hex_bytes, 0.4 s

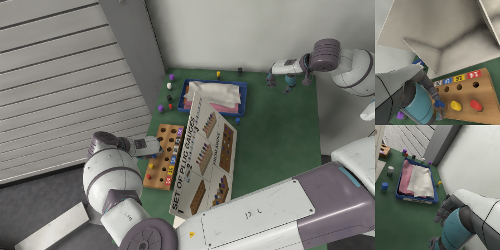R 268 857 689, 1 100 1, -74 0 67, 36, tips 21 29 154, 30 86 154, 6 86 154. L -260 887 433, -5 97 24, -94 3 -35, 2, tips 23 -41 152, 26 -73 155, 9 -55 78. Base. Camera 945, -12 84 53, 99 14 0

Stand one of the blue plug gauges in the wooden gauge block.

800800800800800800B1A800800800800800800800800800816800846800800800FFF800800800800800800800800800800800800
